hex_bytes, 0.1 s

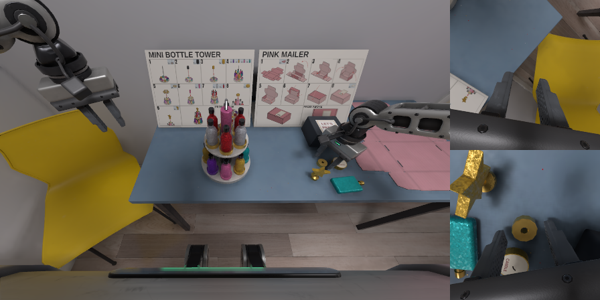R 366 459 305, 0 100 0, -46 0 89, 50. L -288 262 284, 0 100 0, -89 0 -46, 32. Base. Head 0 53. Camera 489, 0 80 61, 100 0 0

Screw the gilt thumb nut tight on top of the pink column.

7F680882A8008008008CA800800800800800800B64800800800800800
